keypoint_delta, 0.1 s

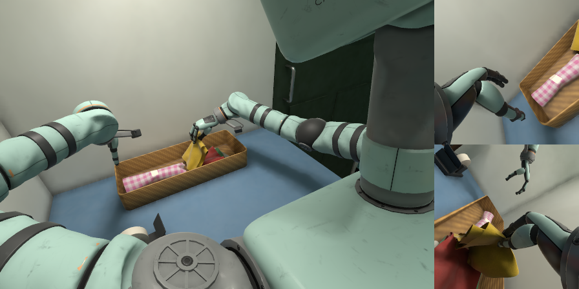R -117 458 717, -49 87 6, -82 -43 -38, 0, tips 12 32 106, 17 44 106, 5 42 107. L -333 368 543, -15 98 12, 42 17 -89, 68, tips 13 1 105, 18 -80 105, 3 -80 105. Base. Camera 1370, -5 56 83, 100 8 0

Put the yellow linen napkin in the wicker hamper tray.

R507505503504502502504503502t504527489i499485493m499490494 L500500500502501496498499504t500500500i500500500m500500501 B500500500
